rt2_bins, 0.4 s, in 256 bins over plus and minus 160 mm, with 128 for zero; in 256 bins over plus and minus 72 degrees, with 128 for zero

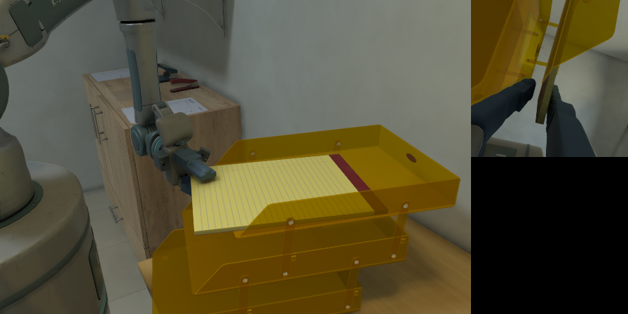R 381 8 205, 11 -99 1, 0 1 100, 26. Camera 143 -607 546, 40 82 -42, 89 -46 -4

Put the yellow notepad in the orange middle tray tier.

0 128 128 126 128 128 128 251
